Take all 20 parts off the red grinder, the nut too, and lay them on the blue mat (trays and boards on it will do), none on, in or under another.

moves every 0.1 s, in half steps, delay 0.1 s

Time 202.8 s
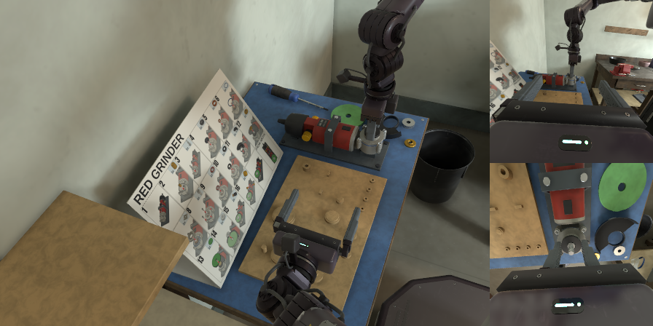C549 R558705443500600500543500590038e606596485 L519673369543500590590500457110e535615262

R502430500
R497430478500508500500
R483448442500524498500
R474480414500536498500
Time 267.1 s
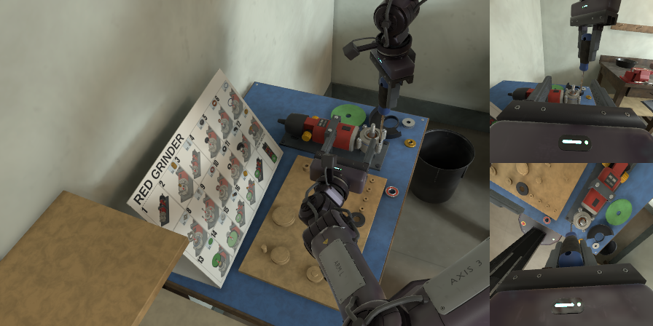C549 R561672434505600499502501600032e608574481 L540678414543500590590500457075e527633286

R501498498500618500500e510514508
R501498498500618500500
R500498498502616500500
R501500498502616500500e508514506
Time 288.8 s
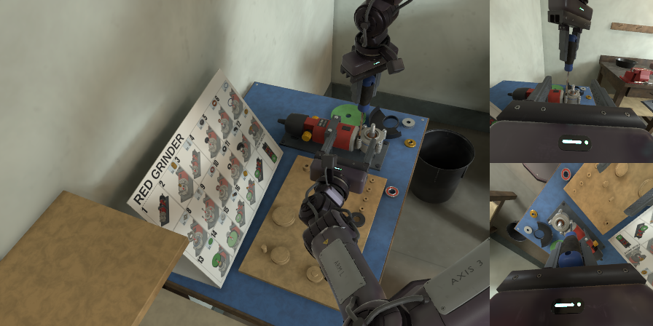C549 R549674440499600505407500464032e602565475 L540678414543500590590500457075e527633287

R504490499500584500500
R504492499500606500500
R504496499500614500500
R504498499500616500500
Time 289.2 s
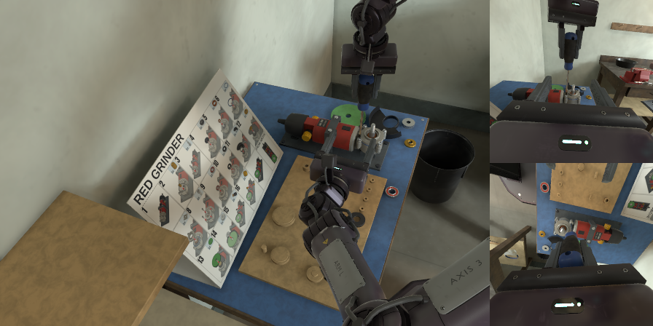C549 R550672440503600504407501537032e602569476 L540678414543500590590500457075e527633286

R504500499500618500500e497518505
R503500497500618500500
R503498497500618500500
R503498497500618500500
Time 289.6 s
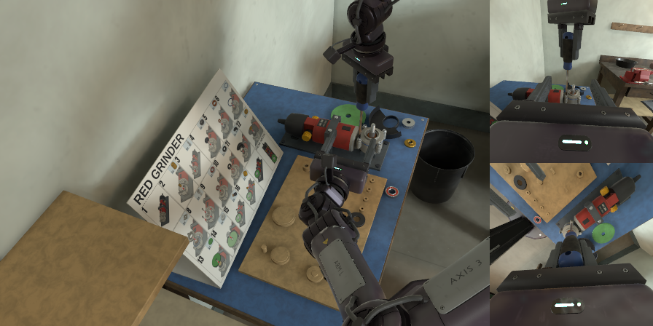C549 R550672440505600500471501596032e603574478 L540678414543500590590500457075e527633286

R501498498502616500500e504518507
R501500498502616500500
R501498498500618500500
R501498498500618500500e509500504
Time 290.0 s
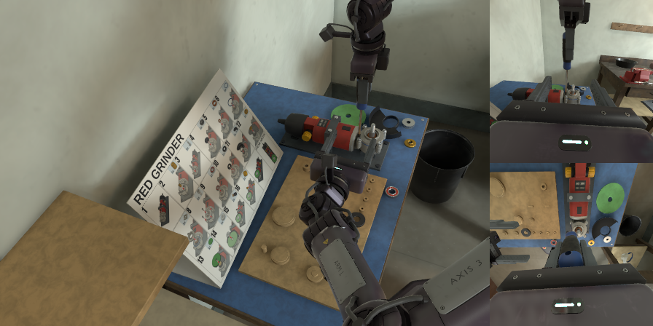C549 R550672440504600496556501583032e605579481 L540678414543500590590500457075e527633286

R501498498502616500500
R501498498502616500500e505506503
R501500498500618500500
R500498498500616500500
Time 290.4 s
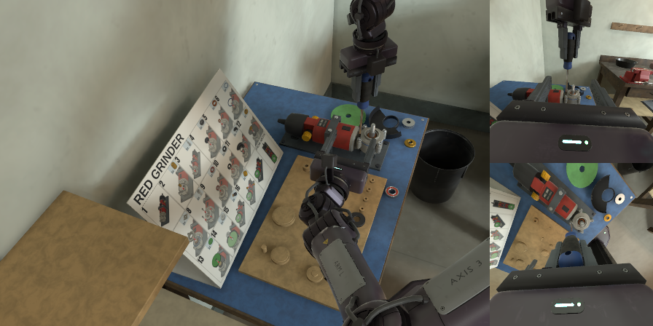C549 R550672440500600495600500508032e608579482 L540678414543500590590500457075e527633286

R502500500500616500500e505514505
R500498502500618500500e502494500
R500498500500618500500e497492497
R500498498500612500500
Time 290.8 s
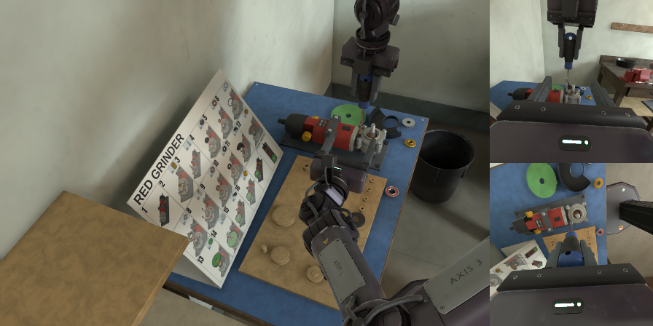C549 R549672440496600497569500427032e609580483 L540678414543500590590500457075e527633286

R501502498500582500500
R502506500500550500500
R504508499500524500500
R502506500500500500500
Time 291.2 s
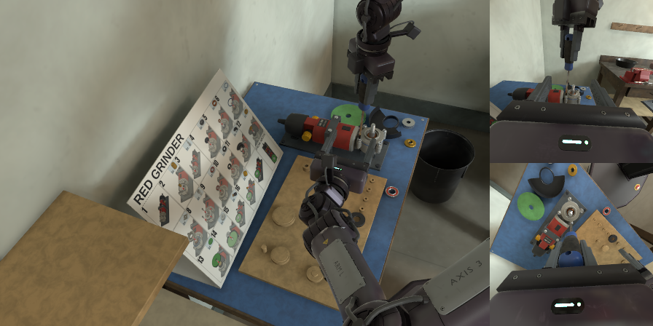C549 R549674440495600498531500405032e609582483 L540678414543500590590500457075e527633286

R504506499500452500500e492490494
R504506499500406500500
R504506499500386500500
R504506499502382500500
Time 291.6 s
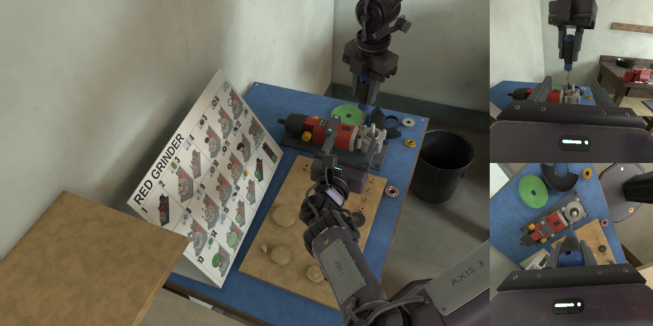C549 R549674440496600496570500429032e609580483 L540678414543500590590500457075e527633286

R504506499502382500500e485484491
R504506499500382500500
R504506501500382502500
R504506501500382502500
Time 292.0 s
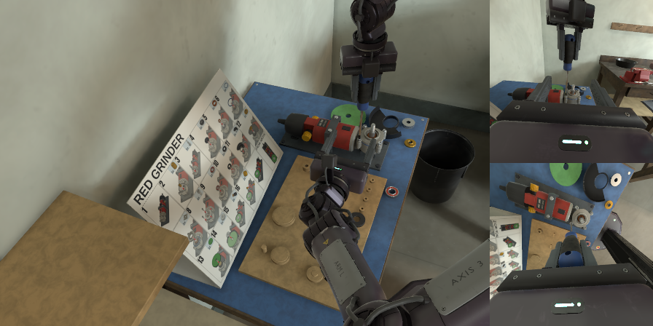C549 R550673439501600495598500520032e607577481 L540678414543500590590500457075e527633287

R504506501500382502500
R504506501500382502500
R502506501500382500500e480480485
R502506501500382500500
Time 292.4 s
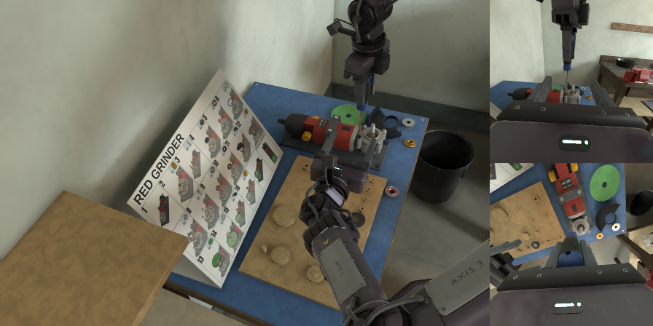C549 R550673440505600497547500588032e603573478 L540678414543500590590500457075e527633287

R502506501500382502500
R502506501499382502500
R502506501498382500500e490496494
R502506500498382500500
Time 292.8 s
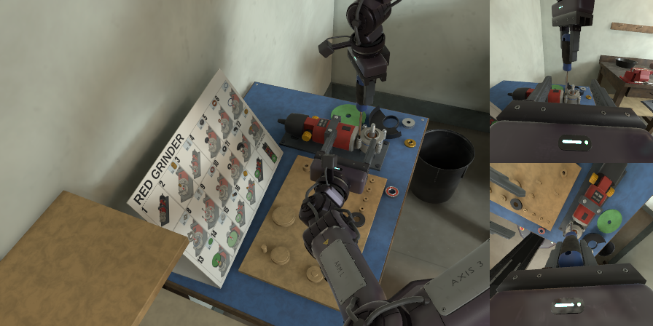C549 R550673440505600502462501592032e601570476 L540678414543500590590500457075e527633287

R502506500498382500500
R502506500498382500500
R502506500498382500500e501508504
R502506500498382500500
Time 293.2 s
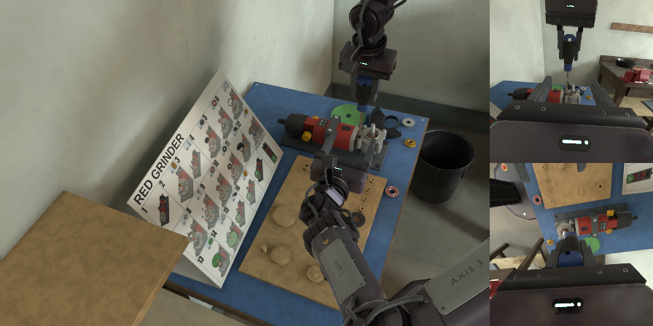C549 R550673440502600505404501529032e601568475 L540678414543499590590500457075e527633287

R502506500498382500500
R502506500498390500500
R501506498500430500500
hold
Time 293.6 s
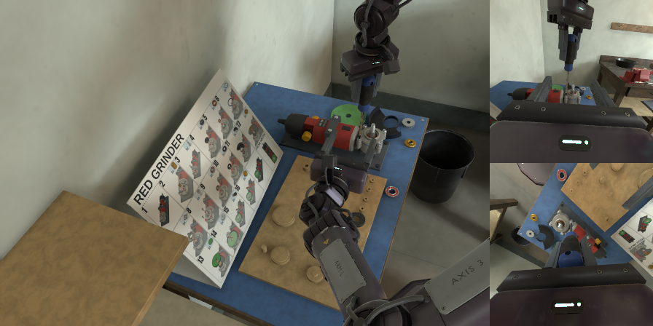C549 R549673440498600505409500458032e602566475 L540678414543500590590500457075e527633287

hold
hold
R504498501498524500500
R504492501498556500500
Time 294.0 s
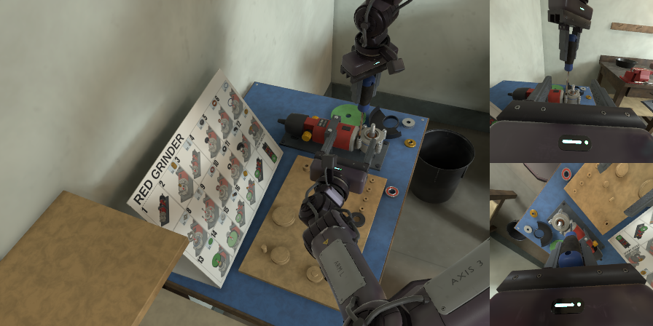C549 R549673440499600505407500464032e602566475 L540678414543499590590500457075e527633287

R504490499500584500500
R505494497500606500500
R505498497500616500500
R504498499500616500500
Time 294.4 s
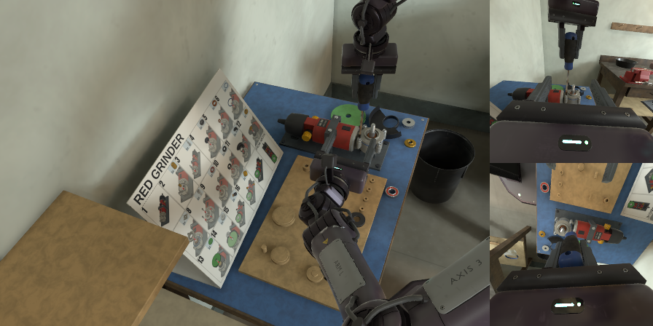C549 R550672440502600504407501537032e602570477 L540678414543500590590500457075e527633286

R502498500500616500500e497516503
R501498498500618500500
R503498497500618500500
R503498497500616500500
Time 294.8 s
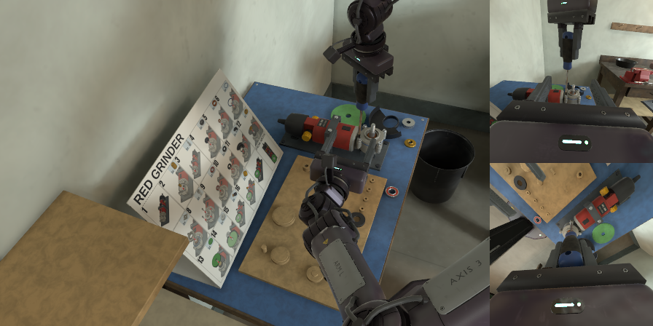C549 R550672440505600500471501596032e603575479 L540678414543500590590500457075e527633286

R501498498500616500500e503516505
R501498498502618500500e502498501
R501500498502618500500e505498503
R501500498500616500500
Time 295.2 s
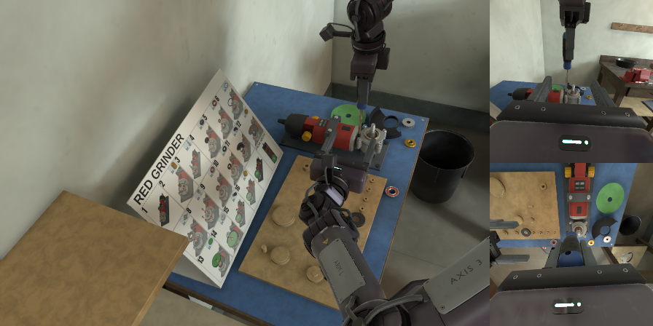C549 R550672440504600497556500583032e605576480 L540678414543500590590500457075e527633286

R501498498500616500500
R501498498500618500500e510516508
R500498500500618500500
R500498498500616500500e504500501
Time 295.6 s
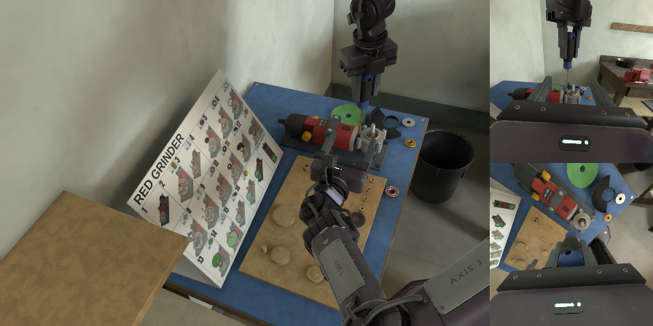C549 R550672440500600495600501508032e608580482 L540678414543500590590500457075e527633286

R501498498502616500500e502496501
R500498498502616500500e500500502
R502500500500618500500
R502500500500612500500e498502500
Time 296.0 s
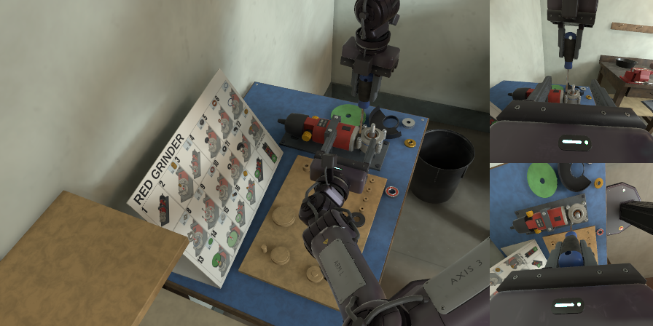C549 R549672440496600497577501436032e609580483 L540678414543500590590500457075e527633286

R502502500500584500500e493490496
R500504500500550500500
R502506500500524500500
R504508499500500500500
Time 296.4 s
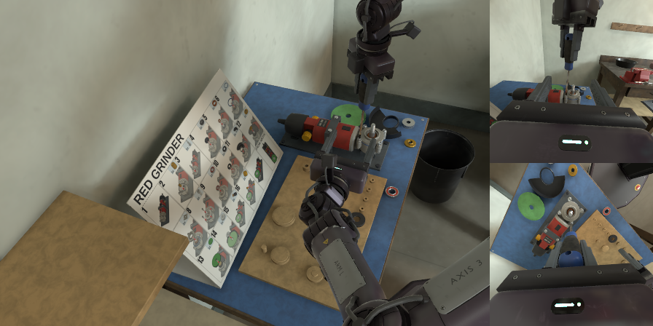C549 R549673440495600499532500405032e609580483 L540678414543500590590500457075e527633286

R504506499500452500500e492492494
R504506499500406500500
R504506499500386500500
R504506499500384500500
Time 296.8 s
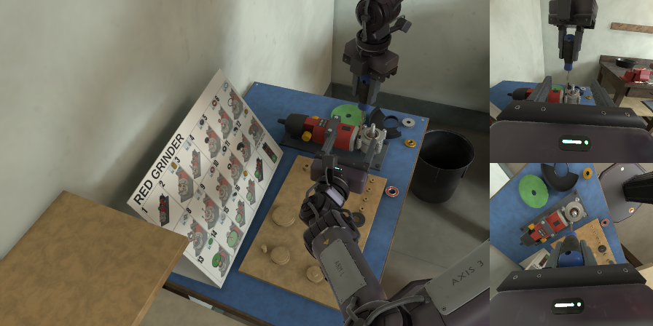C549 R549673440496600496570500429032e609578482 L540678414543500590590500457075e527633286

R504506499502382500500
R504506499502382500500
R504506501500382500500
R504506501500382502500e485484489
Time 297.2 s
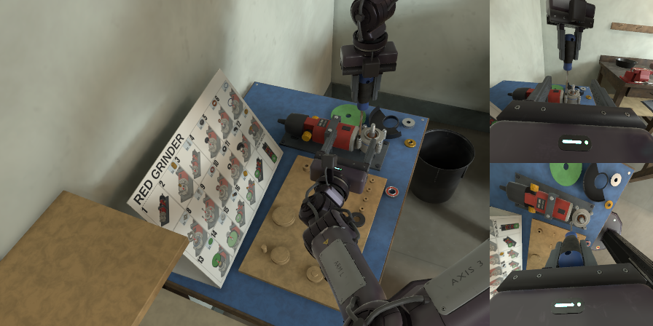C549 R550673439501600495600500509032e607577481 L540678414543499590590500457075e527633287

R504506501500382502500
R504506501500382502500e479478483
R502506501500382502500
R502506501500382502500e483494488
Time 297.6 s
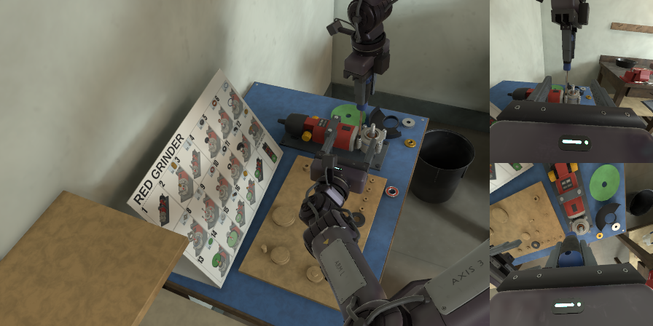C549 R550673440505600497547501588032e603571477 L540678414543500590590500457075e527633287

R502506501500382500500
R502506501498382500500
R502506501499382502500e493502498
R502506500499380502500
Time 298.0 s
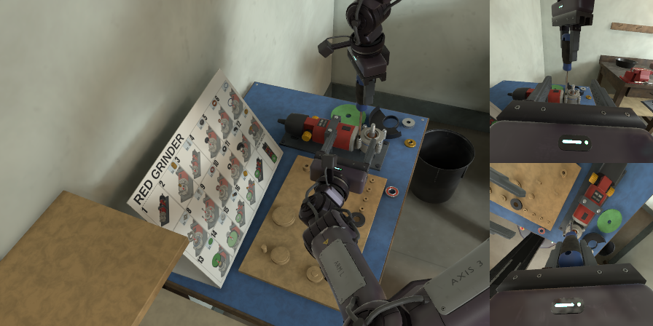C549 R550673440505600502462500592032e601569476 L540678414543500590590500457075e527633287

R502506500498382500500
R500506500498382500500e497498497
R502506500498382500500
R502506500498382500500e503512505
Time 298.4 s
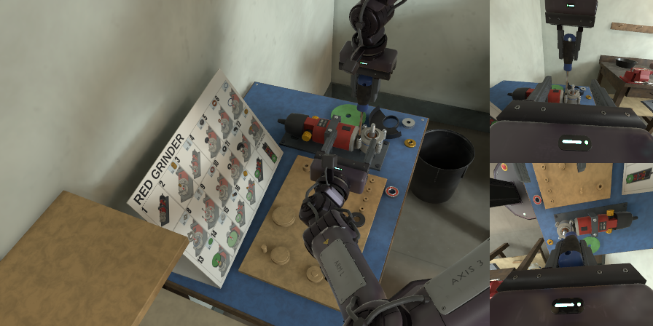C549 R550673440502600505404501529032e601567475 L540678414543500590590500457075e527633287

R501506498498382500500
R501506498498390500500
R501506498500430500500
R504506499500474500500
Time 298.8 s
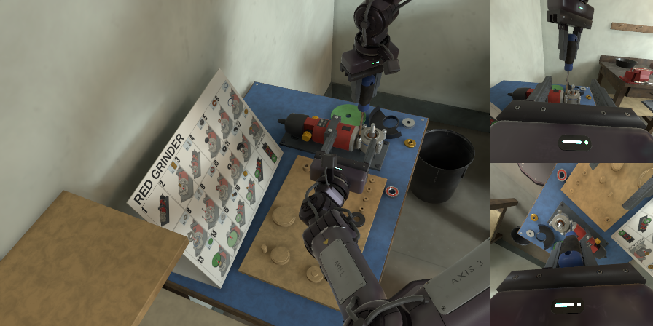C549 R549673440498600505409500458032e602567475 L540678414543500590590500457075e527633287

hold
hold
R504498499500526498500
R504492499500556498500
